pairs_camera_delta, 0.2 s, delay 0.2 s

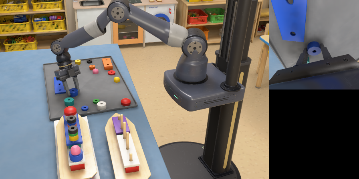R -299 8 1631, 23 94 26, 75 -34 57, 43. Base. Camera 865, 0 -86 -51

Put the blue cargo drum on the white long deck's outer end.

position x=+2 y=-43 z=-29 rotation rx=+0.0 ry=-0.6 rz=-0.3 grip=-11 | base forward=+0 left=+0 turn_left=+0.0
